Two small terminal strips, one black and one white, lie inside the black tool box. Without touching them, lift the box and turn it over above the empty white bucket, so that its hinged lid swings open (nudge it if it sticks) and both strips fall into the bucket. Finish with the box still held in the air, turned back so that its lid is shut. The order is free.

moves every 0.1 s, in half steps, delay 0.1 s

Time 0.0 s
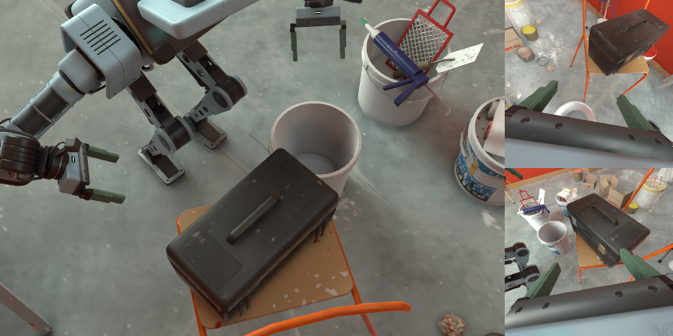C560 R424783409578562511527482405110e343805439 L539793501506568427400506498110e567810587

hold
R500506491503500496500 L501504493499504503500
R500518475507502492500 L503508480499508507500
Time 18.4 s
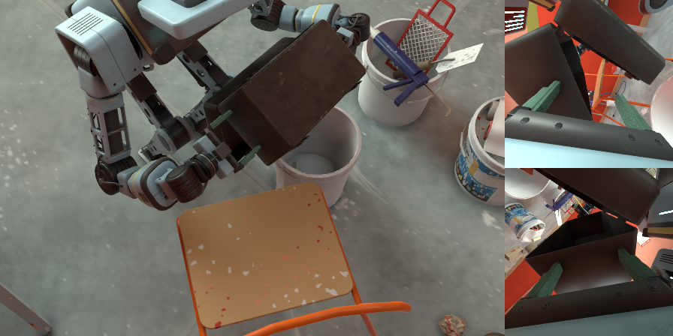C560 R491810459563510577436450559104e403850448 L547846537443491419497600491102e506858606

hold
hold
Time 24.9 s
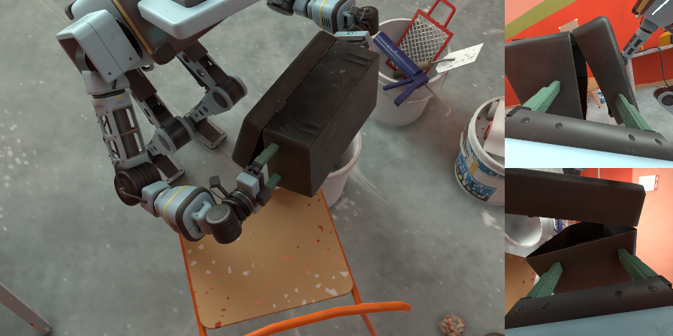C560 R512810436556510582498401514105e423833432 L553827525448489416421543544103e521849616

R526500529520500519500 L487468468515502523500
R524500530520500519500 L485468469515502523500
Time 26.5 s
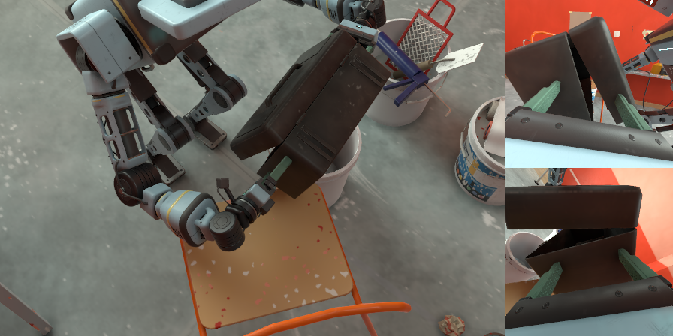C560 R513813434556507582536408483105e423832431 L556820524448493415415512551102e529843619

R512498537527502524500 L475492473499508494500
R512498537527504524500 L474490474502510499500
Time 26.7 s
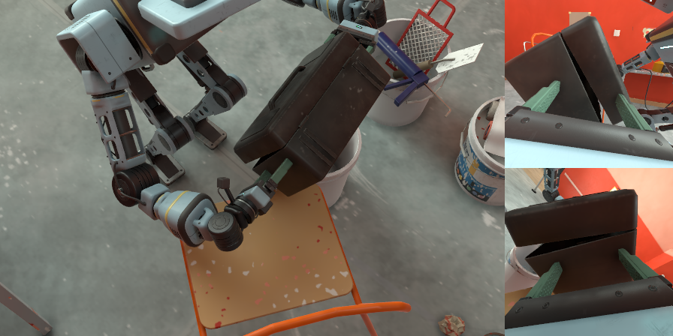C560 R512814434556506583545414476105e421833431 L556820523448494415415514551103e529843618

R512496537529504523500 L472488474503512501500
R513498536530504525500 L472486474506512503500
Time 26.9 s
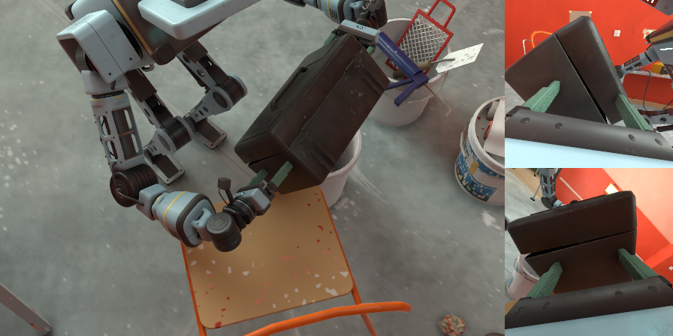C560 R511815434556506582554422468106e419834431 L556819523447494415415509552104e530843618

R515498535531504526500 L472484474508512507500
R513496536534506527500 L472480474510512510500
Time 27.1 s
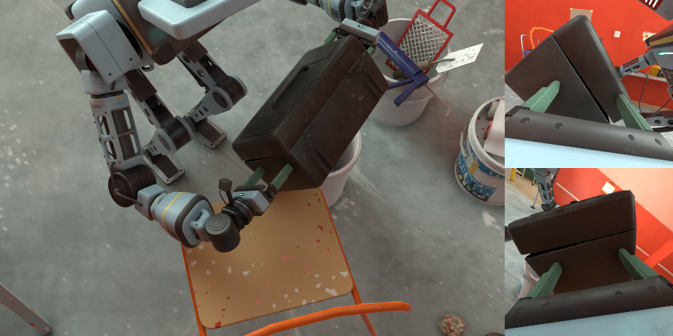C560 R511815434556505583559428464106e419834431 L556818523447495416415504553104e531842619

R513496536534506527500 L472480474513512511500
R515496535535506529500 L471480473514510513500
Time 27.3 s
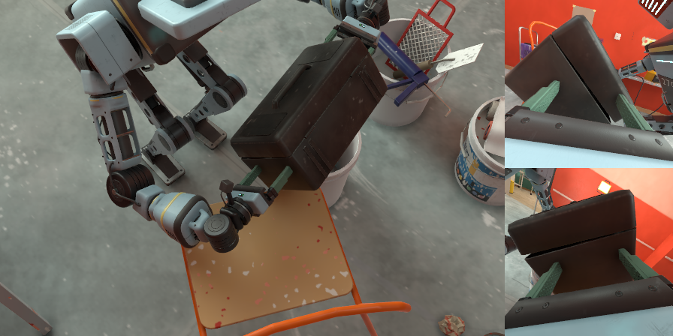C560 R510816435556504583565437458106e417834431 L556817522446496416416495555105e533840620

R515496535533506530500 L469480474512510514500
R516496537533506530500 L471480473512512514500
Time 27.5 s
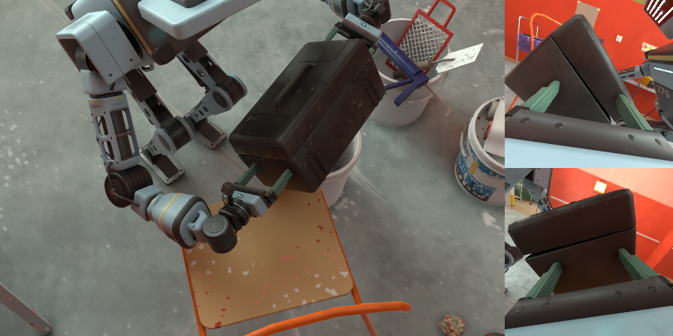C560 R508817435556502583572450452106e415835431 L557815522445498416418481554105e536837621

R516498537533508530500 L472480474512512514500
R516498537534508532500 L471482473513510515500
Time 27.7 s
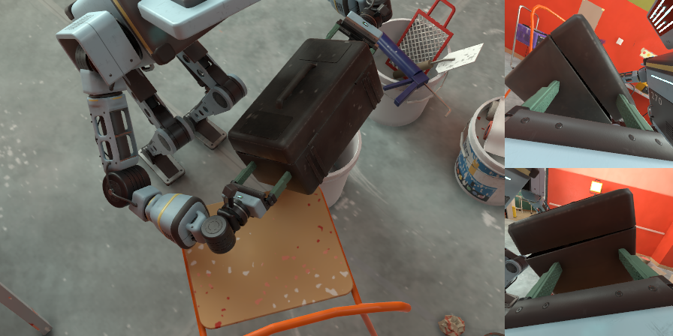C560 R508817435557501582576461448106e414835431 L557813521444500417421471553105e538834622

R516496537534508532500 L471482473513510518500
R518496536534508532500 L473482472513510518500
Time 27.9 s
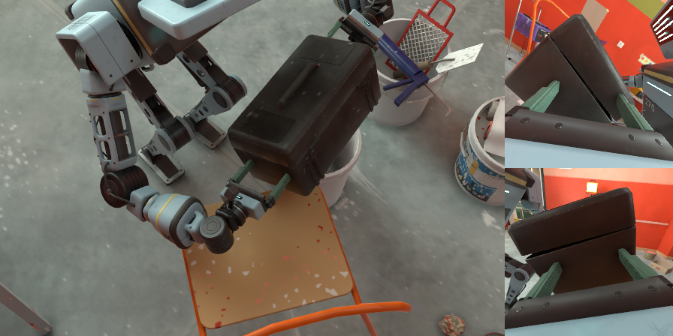C560 R507818435557499582579473445106e412836431 L557812521444501417424459551105e540832623

R518496536532508532500 L473482472512510516500
R518496536528508530500 L473484472510510513500
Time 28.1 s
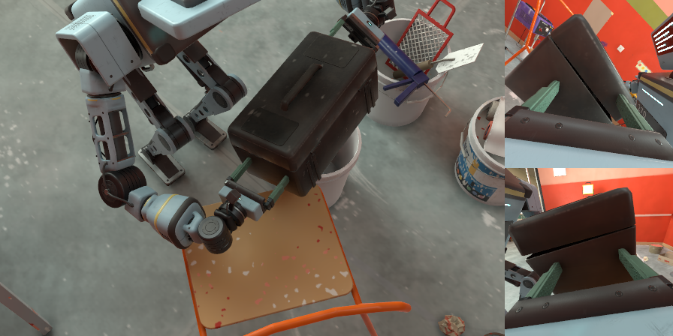C560 R506818436557498582581486443106e411836431 L558810520444502417429448548105e543829624

R520494535525508525500 L471486473506510510500
R521494534521508520500 L472490474504508507500
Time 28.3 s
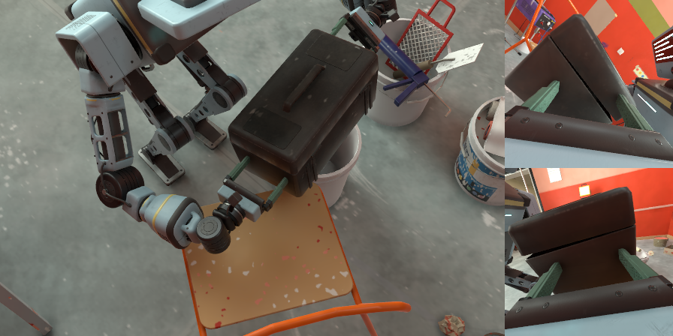C560 R505819436558497582581495442106e410836431 L558809519443503418433441545105e544827624

R523494533517508518500 L470492475499508503500
L468494476495508498500
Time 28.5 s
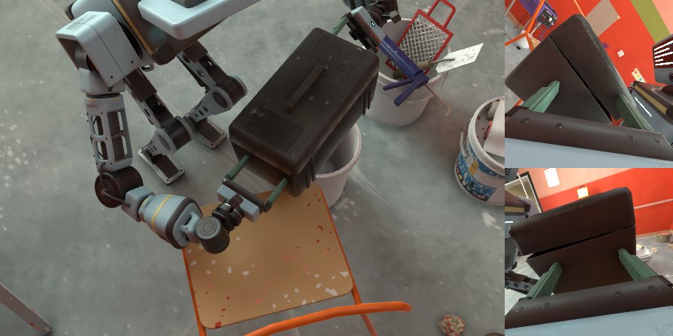C560 R505819436558496582582499442106e409836431 L558809519443503418435438543105e545826624

L469494478
R526492534
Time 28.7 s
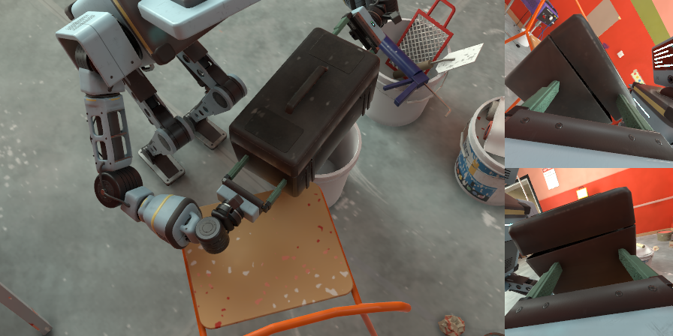C560 R505819436558496581582501442105e409836431 L559809519443503418436437543105e545826624

hold
R525492532509506511500 L468494479493508495500
R524492530513502515500 L471494477496508500500
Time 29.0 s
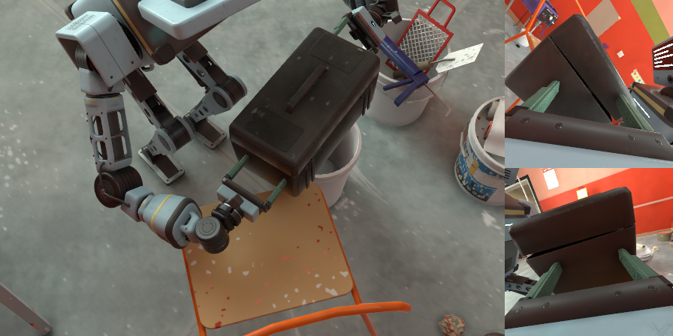C560 R505819436558496582582502442105e409836431 L559809519443503418436436542105e545825624

R522494531515498519500 L474492478498508505500
R519494533515498519500 L475494480496508500500
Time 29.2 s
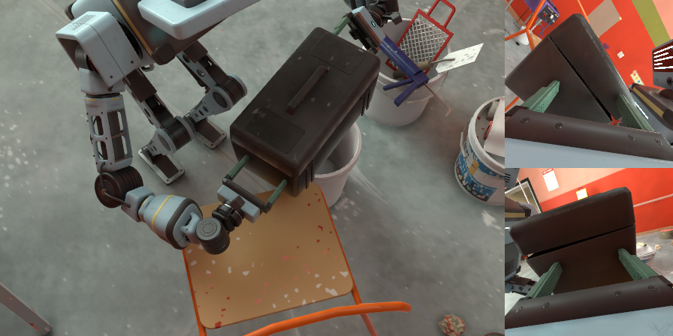C560 R505819436557495582582505443105e409836431 L559809519443503418437434541105e546825624

R517492534513498515500 L471496482489508492500
R517492534512498514500 L470500483482508485500
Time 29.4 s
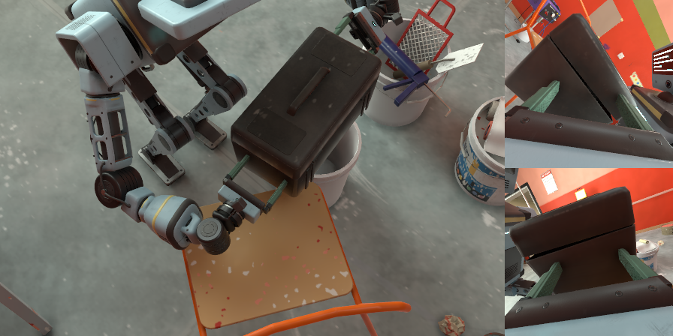C560 R505819436557495582582511443105e409836431 L559809519443504418438432540105e546824624

R519492533510498513500 L469504485480508481500
L471502484482508485500
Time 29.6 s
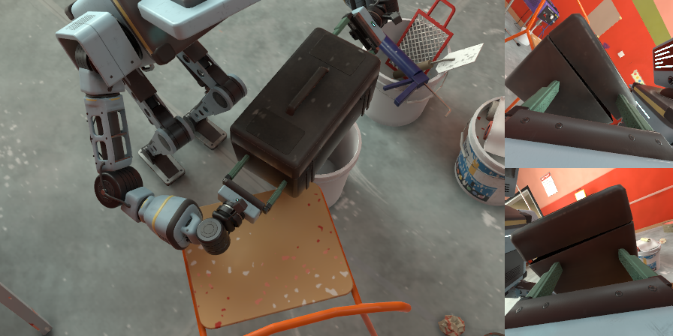C560 R505819436557495582582515444105e409836431 L558810519443504418434438543105e545826624

R520492532507500508500 L471496482
hold
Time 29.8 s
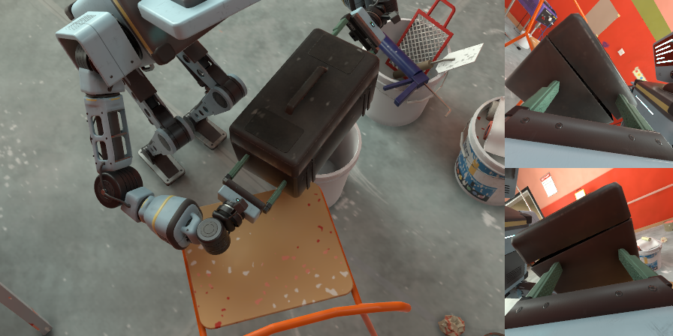C560 R505819436557494582582515444105e409836431 L558810519443503418433440544105e545827624

hold
R506490515505502509500 L466494460492510498500
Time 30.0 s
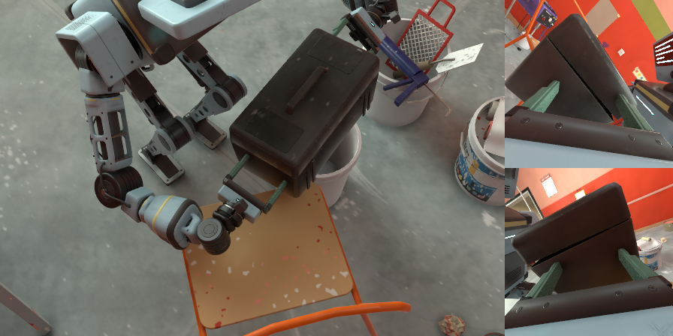C560 R505819436557494582582515444105e409836431 L558810519443503418433440544105e545827624

R489490497506506510500 L461494435494512501500
R471492477507510512500 L455496408494514506500
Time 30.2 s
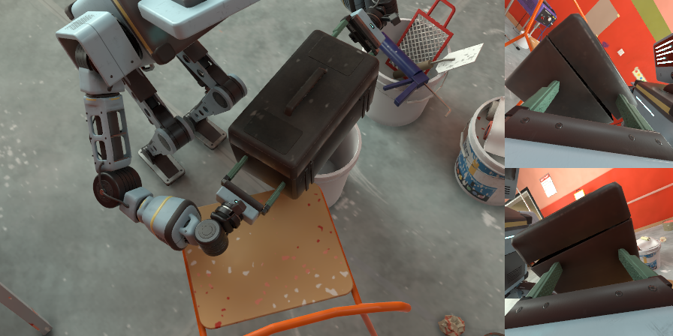C560 R502819432559495581580516443105e407835430 L557810514441503419435439545105e546827620

R462492464506512515500 L453496391495516507500
R457492456506514515500 L450496382496516509500
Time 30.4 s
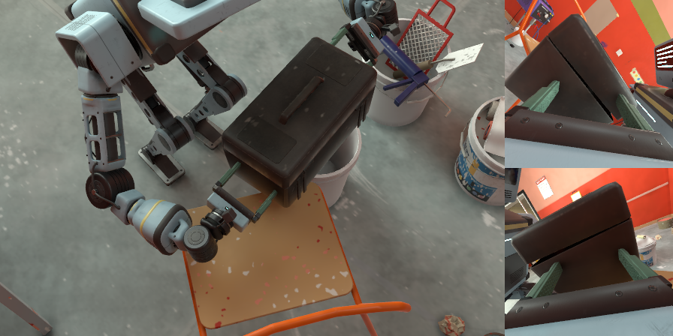C560 R498819428561496579578519441105e404835430 L556810508439501421438437547105e548828616

R456494454505514513500 L449496380497516511500
R456496454502514512500 L447498381496514509500
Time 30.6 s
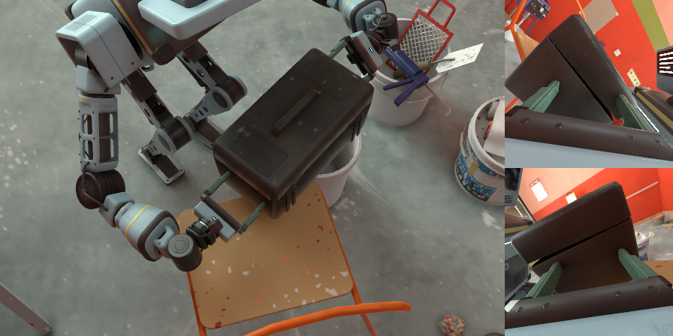C560 R490819418566498575574523436105e396832427 L552811494434500424444433549106e552832601

R455496452500514509500e455478489 L445500382496512509500
R455500452499514507500 L442502381493512508500
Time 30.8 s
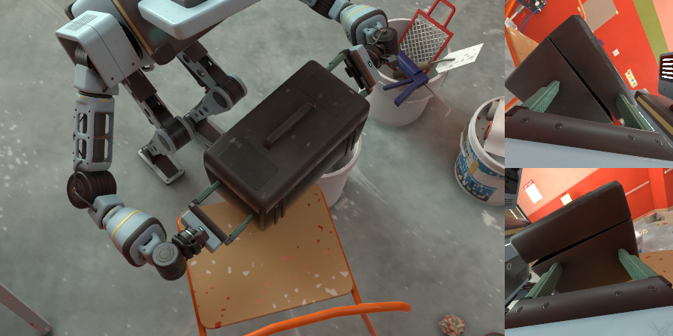C560 R483819411569500572570525433105e391829426 L549812483431498427448431551106e553833590

R456504451498512508500 L442506381491510508500
R458510450497512506500 L441512386491508508500
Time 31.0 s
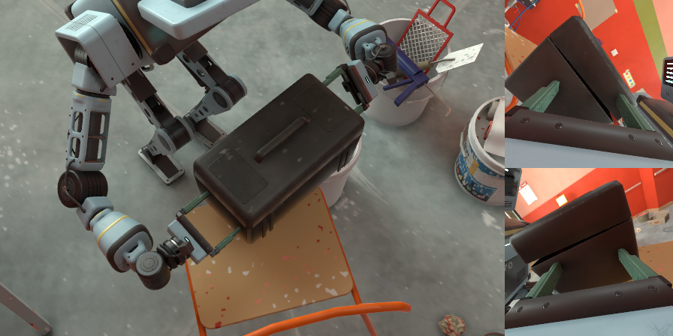C560 R476821403572502569566526430105e387826425 L545813472429496429451431553106e552834579

R459516452497512506500 L438520390491508508500
R462526453497512506500 L439530392491508508500
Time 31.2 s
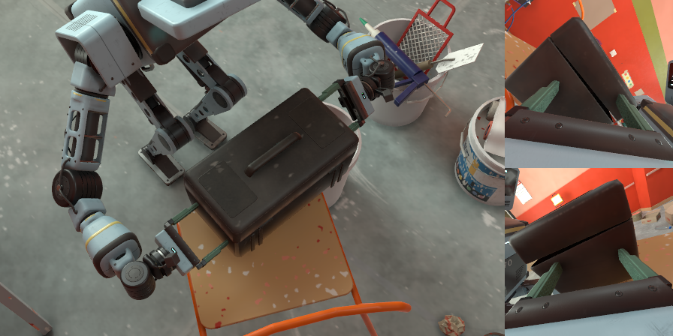C560 R470823396575505566563527427105e385824424 L542816462428493431454431555106e550835569

R465534453497512506500 L439536396492508507500
R475546468498510505500 L443544415492508507500
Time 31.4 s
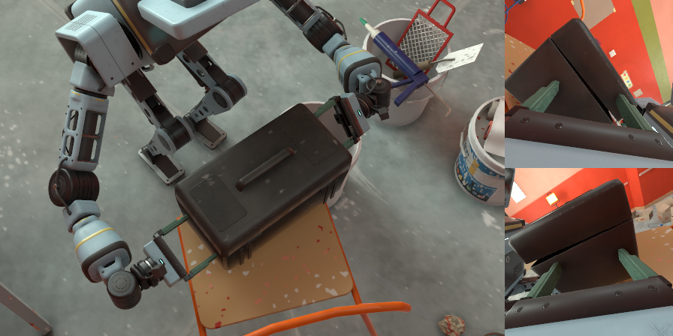C560 R463827390577507563560527424105e385823423 L538821453426491433457431558106e547836560

R487554485499508503500 L451548438
R502546499499506503500 L461538460495504503500
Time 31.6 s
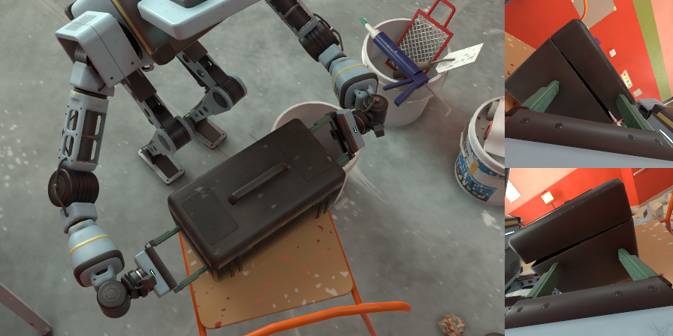C560 R460833386578509562558526423105e385823423 L536828448425489435459431559106e544836554

R513528507 L466520473
R520508512 L470504483
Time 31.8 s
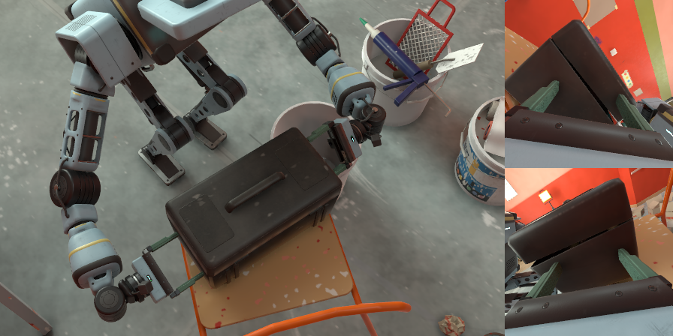C560 R459837385579510561557527422105e386823423 L535831446425489435459431559106e543836552

R521500513
hold
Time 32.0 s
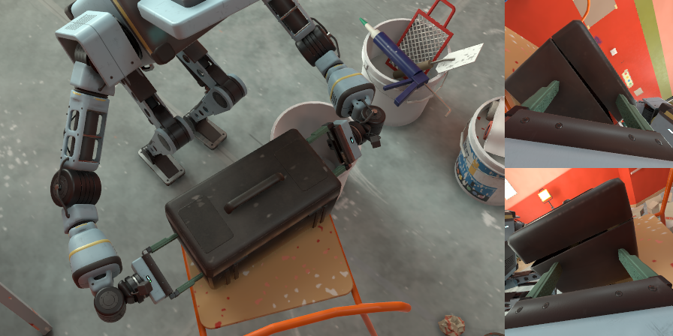C560 R458837385579510561557525422105e386823423 L535831446425489435459431560106e542836552

hold
R527500515 L467496482500498500500
R530502517 L465498478503494496500
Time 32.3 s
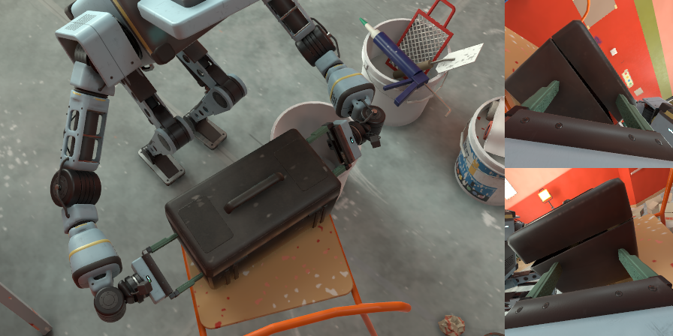C560 R458837385579510561557525422105e386823423 L535831446425489435459431560106e542836552

L463500479499494494500
L465504478495496491500
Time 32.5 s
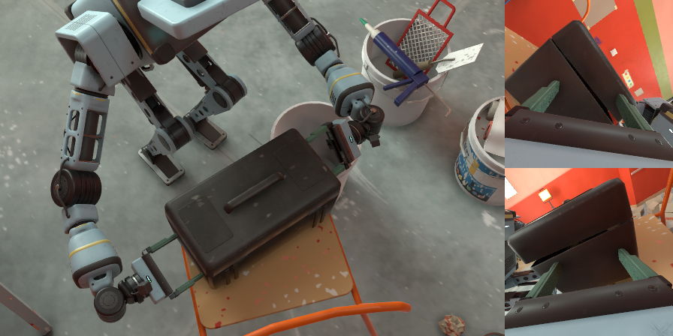C560 R458837385579509561557525422105e386823423 L535831447425489434458432560105e542837553

L463506479491496489500
R532500516505504504500 L462508482485494486500
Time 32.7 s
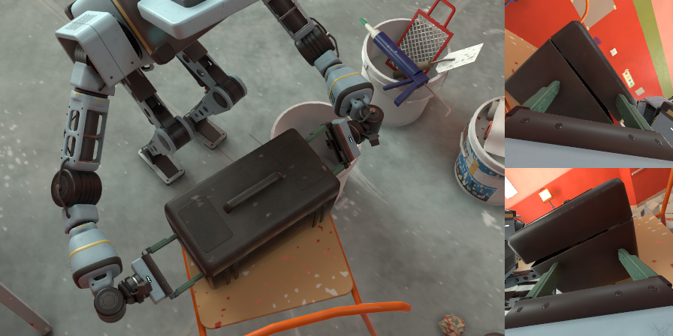C560 R458838385579509561558524422104e386823423 L534832447426488434457434561104e542837553

R530500517503504505500 L461514483481494483500
L459518484480496481500
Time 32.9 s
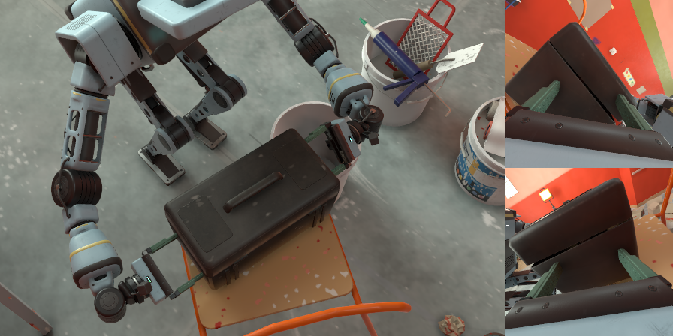C560 R458838385578509561558525422104e387823423 L534832447426487434455437563104e541838553

L459518484487498485500
L460516481495498487500
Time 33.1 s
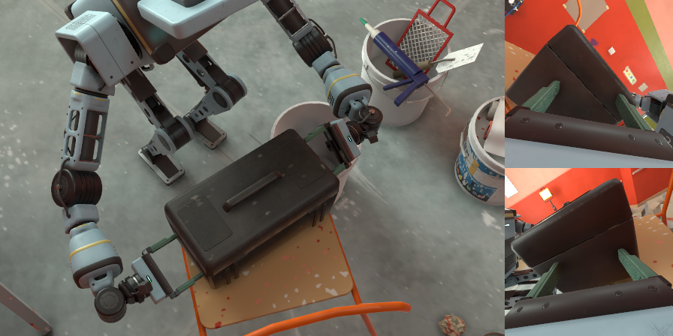C560 R458837386578509562558524423104e387823423 L534832448426484434452444568105e540839553

hold
hold
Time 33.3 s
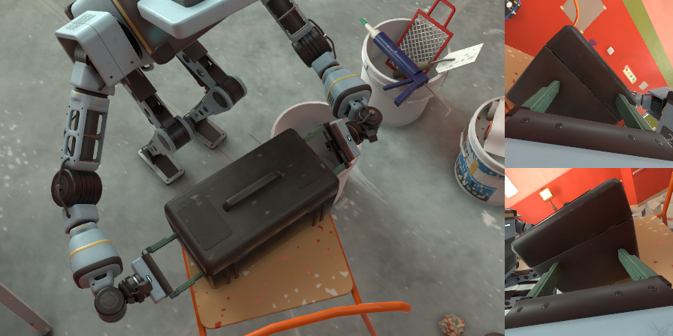C560 R458837386578509562558525423104e387823423 L534832448426484434452445568104e540839553

R531502515 L461510480502502492500
R532496516505504504500 L461500480505506497500
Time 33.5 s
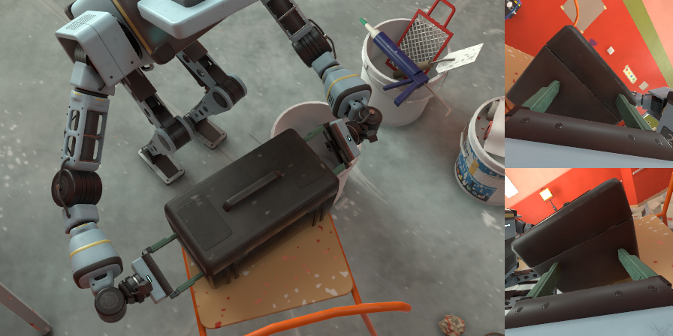C560 R458837386578509562558525423104e387823423 L534832448426484434452445568104e540839553

R534468524505502502500 L462472489506506499500
R537436534504500500500 L461440504
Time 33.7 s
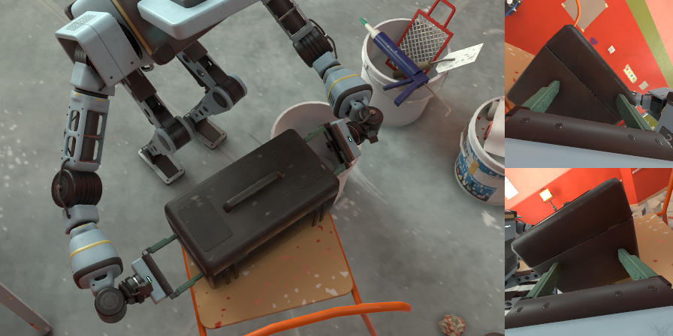C560 R458837386578509562558526423104e387823423 L534832447425486435452443567104e541838552

R539418540501498497500 L461412513502502499500
R538420543501498497500 L458412515500500500500
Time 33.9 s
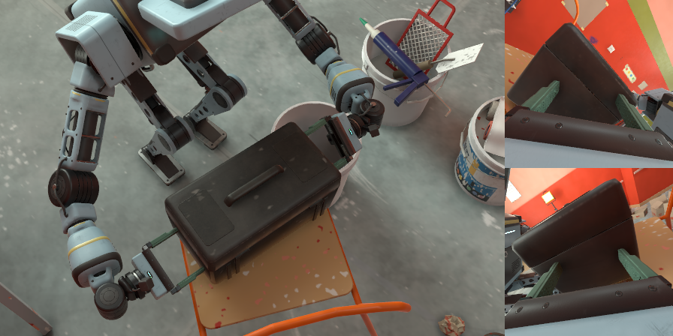C560 R459830387577508563559528424104e385823423 L534825450425488435452442566105e543838555

R538434538e479494503 L459430509498500501500
R536450535501500497500 L462448501
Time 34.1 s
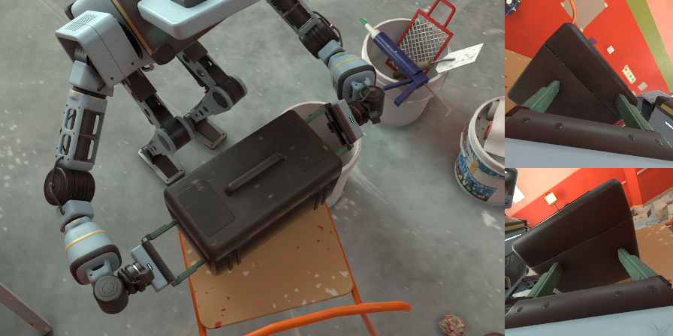C560 R460822390576507564560528425104e383821423 L534817454426489434451442565105e545837560

R533470530 L463466491
L462480485497502502500
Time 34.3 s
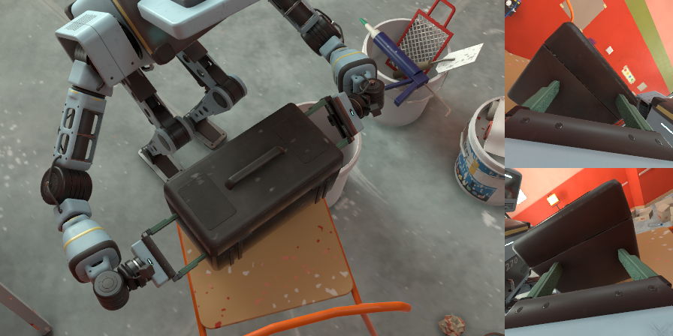C560 R461818391576507565561528426104e381820422 L535814456426490433450442564105e547836562

hold
hold
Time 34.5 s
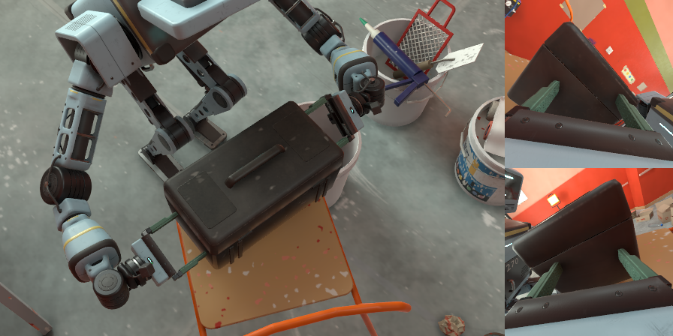C560 R461818391576507565561528426104e381820422 L534813456426490433450442564105e547836563

hold
hold
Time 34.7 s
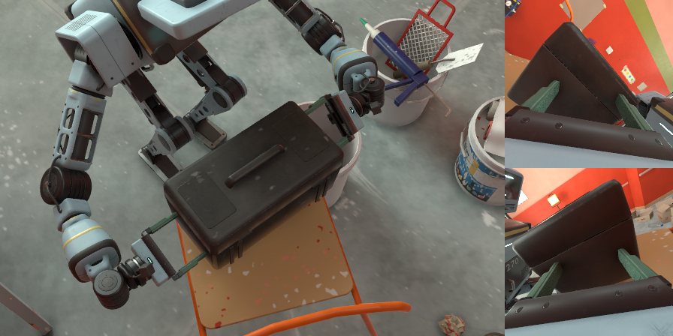C560 R461818391576507565561528426104e381820422 L534813456426490433450442564105e547836563

hold
hold
